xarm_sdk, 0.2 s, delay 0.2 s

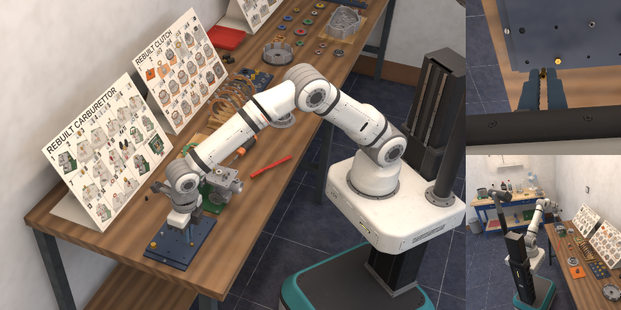R 685 -23 929, 0 0 -100, -80 -60 0, 8. Base. Camera 1066 941 2119, -36 -66 -66, -88 47 0
arm.set_servo_cartesian([685.5, -22.9, 929.4, -179.9, 0.0, -52.8])
arm.set_gripper_position(63)
base.move(0.0, 0.0, 0.0)

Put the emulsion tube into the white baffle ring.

arm.set_servo_cartesian([618.6, -79.8, 979.0, -179.9, 0.0, -52.8])
arm.set_gripper_position(42)
base.move(0.1, 0.0, 0.0)
